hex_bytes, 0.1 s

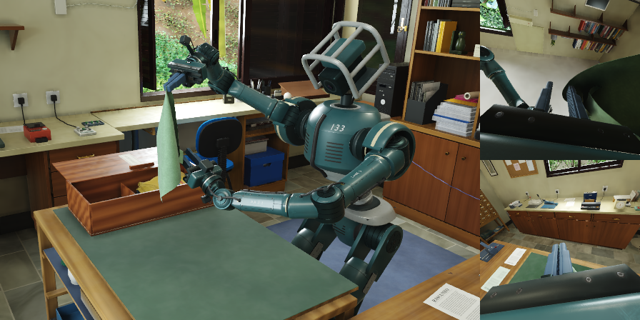R -196 249 1369, -47 36 -81, -87 -7 48, 2. L -159 468 1420, -65 -46 60, -68 1 -73, 29. Base. Camera 764, 1 32 95, 100 -3 0

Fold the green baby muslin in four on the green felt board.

800800800800800800FFF7FB8077FD7FB80375FCAE800800800
